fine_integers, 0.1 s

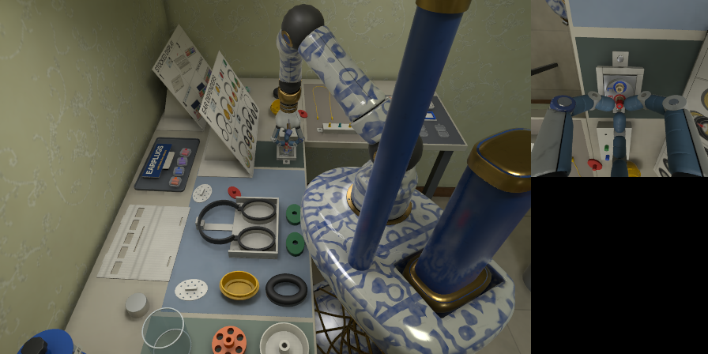R 524 -1 40, 0 0 -100, 85 53 0, 16, tips 0 -16 132, 14 8 133, -14 8 132. Base. Camera -355 527 843, 65 -32 -69, -45 -89 0
52371,-125,4012,15167,27485,63,1612,0,-1603,13194,1398,770,13256,-1393,825,13244,0,0,0

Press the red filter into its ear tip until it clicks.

52378,-118,4687,15178,27495,51,1656,0,-1618,13199,1437,811,13295,-1432,866,13283,-1,-3,0
